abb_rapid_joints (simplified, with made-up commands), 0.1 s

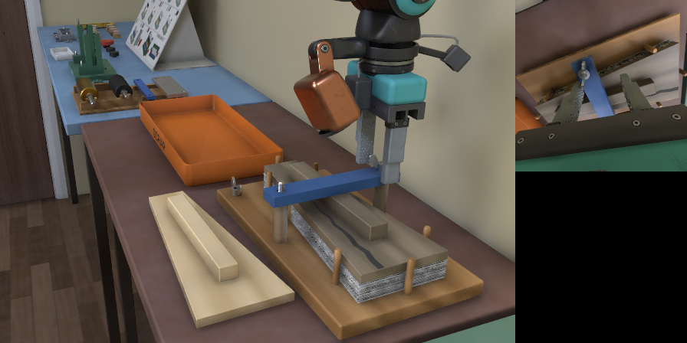R joints -15 10 95 0 74 -165, 726 183 110, 0 0 -100, 1 -100 0, 56. Camera 389 -408 389, 27 88 -40, 96 -29 0
MoveAbsJ [-15.5,9.9,95.4,-0.2,74.5,-165.2], v10, fine, tool0;
g_MoveTo 56.4;

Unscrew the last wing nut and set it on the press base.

MoveAbsJ [-14.2,8.9,96.7,-0.2,74.3,-162.4], v80, fine, tool0;
